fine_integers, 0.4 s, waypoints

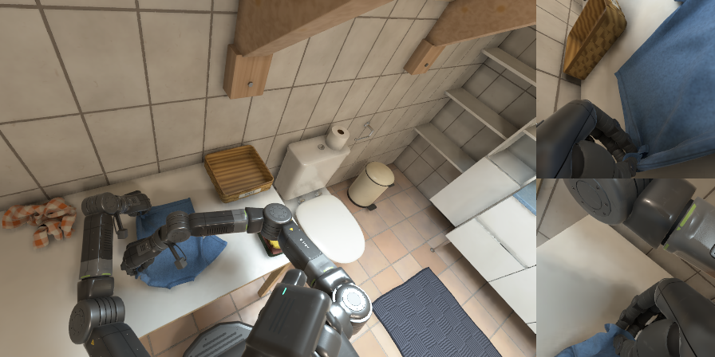R 442 208 77, 1 16 -99, 4 99 16, 0, tips 16 42 122, 21 58 125, 4 58 124, -12 54 122, -28 55 109. L 664 154 46, 27 4 -96, -16 99 0, 0, tips 15 -41 123, 20 -56 125, 4 -54 125, -12 -50 122, -27 -52 110. Base. Camera 82 175 994, 45 -47 -76, -48 -84 23
44210,20840,7674,557,31283,2565,42,1582,4232,12216,2073,5794,12486,396,5754,12422,-1225,5407,12198,-2770,5546,10932,66371,15352,4607,-2236,28605,318,0,1537,-4134,12278,2034,-5574,12534,404,-5354,12471,-1227,-4964,12202,-2717,-5187,10956,0,0,0

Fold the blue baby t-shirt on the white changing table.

44192,18610,8766,607,31241,3460,0,1599,4726,11991,2046,5208,12285,404,5625,12364,-1225,5396,12197,-2763,5541,10933,66715,14759,4907,-1725,28746,703,12,1623,-4944,11973,2044,-4880,12330,428,-5258,12385,-1228,-5002,12202,-2707,-5185,10956,5,2,0
